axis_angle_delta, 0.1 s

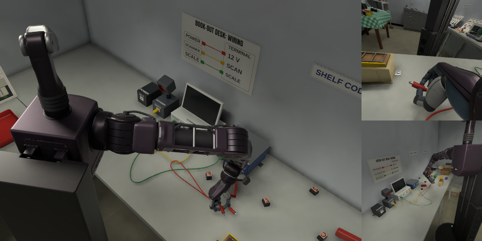R 171 -457 58, -36 -25 -90, -43 90 -8, 3, tips 15 26 90, 16 46 91, 5 37 55, -8 35 50, -18 34 45. Base. Camera -533 -407 1139, 73 11 -68, 16 -99 1

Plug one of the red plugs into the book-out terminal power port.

position: 0.0 0.1 2.3; rotation: -0.83 -0.52 -0.19 1.6; gripper: 0.0; thumb: 0.0 0.2 -0.2; index: 0.1 -0.4 -0.2; middle: 0.0 0.0 0.0; ring: 0.0 0.0 0.0; little: 0.0 0.0 0.0
base: 0.0 0.0 0.0
